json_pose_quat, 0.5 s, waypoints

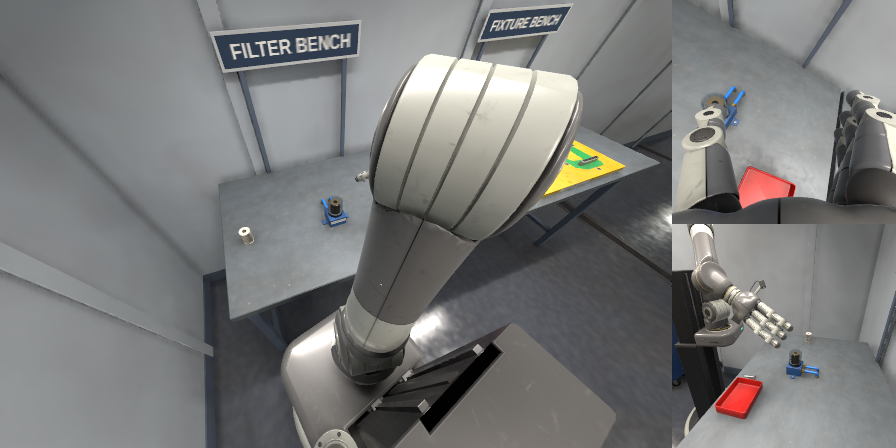R 449 -368 1124, 80 -9 -59, 10 -95 28, 152, tips 0 -92 176, 30 90 178, 0 90 178, -30 90 178. Camera 4 114 1569, 53 -35 -77, -56 -83 0
{"arm": {"position": [0.449, -0.368, 1.124], "rotation": [0.105, 0.885, 0.108, 0.441], "gripper": 0.152, "thumb": [0.000, -0.092, 0.176], "index": [0.030, 0.090, 0.178], "middle": [0.000, 0.090, 0.178], "ring": [-0.030, 0.090, 0.178]}}

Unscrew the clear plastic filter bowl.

{"arm": {"position": [0.469, -0.380, 1.086], "rotation": [0.150, 0.915, 0.168, 0.336]}}
